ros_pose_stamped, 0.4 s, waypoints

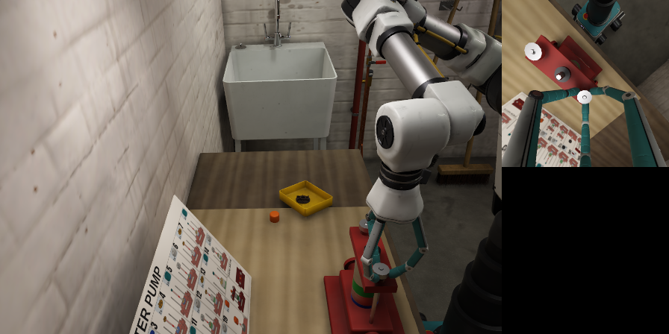R 379 228 222, 0 0 -100, -25 97 0, 23, tips 0 -19 199, 15 8 199, -15 9 199. Camera 560 731 788, 7 -83 -56, -100 -5 -5
pose: {position: {x: 0.3793, y: 0.2278, z: 0.2217}, orientation: {x: 0.126, y: -0.992, z: 0.000, w: 0.001}}
gripper: {position: 0.0230}
thumb: {thumb_x: 0.0000, thumb_y: -0.0191, thumb_z: 0.1988}
index: {index_x: 0.0147, index_y: 0.0076, index_z: 0.1994}
middle: {middle_x: -0.0155, middle_y: 0.0094, middle_z: 0.1989}

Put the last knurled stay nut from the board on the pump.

pose: {position: {x: 0.3806, y: 0.2281, z: 0.2210}, orientation: {x: -0.392, y: -0.920, z: 0.000, w: 0.002}}
gripper: {position: 0.0081}
thumb: {thumb_x: 0.0000, thumb_y: -0.0063, thumb_z: 0.1951}
index: {index_x: 0.0015, index_y: -0.0018, index_z: 0.1943}
middle: {middle_x: -0.0034, middle_y: -0.0026, middle_z: 0.1929}
